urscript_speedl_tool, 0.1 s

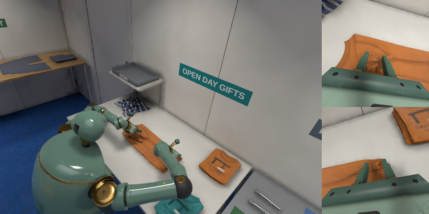R 156 928 828, 53 69 49, 68 0 -74, 38. L -116 921 1039, 53 68 50, 68 1 -73, 38. Base. Camera 997, 3 56 83, 100 -5 0

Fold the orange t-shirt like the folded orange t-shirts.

speedl(in_tool([0.051, 0.005, -0.086, -0.08, -0.55, -0.08]), a=5) # right
rq_move(166) # right
speedl(in_tool([0.069, 0.024, -0.083, -0.05, -0.59, 0.08]), a=5) # left
rq_move(166) # left
set_base([0.000, 0.000, 0.00])
